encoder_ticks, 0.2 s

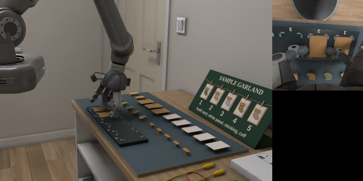R joints -42 38 -25 126 24 40 -127, 399 135 27, -20 -2 -98, -28 96 4, 48, tips 0 -38 158, 30 124 158, 0 34 160, -30 123 159. Torso joints 819. Base. Camera 334 -977 427, 15 95 -26, 99 -15 2
1568,2483,1761,3485,2316,2503,599,48,0,-38,158,30,124,158,0,34,160,-30,123,159,819,0,0,2048

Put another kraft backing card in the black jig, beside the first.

1565,2476,1758,3487,2310,2508,602,47,0,-36,158,30,125,157,0,34,160,-30,125,156,819,0,0,2048
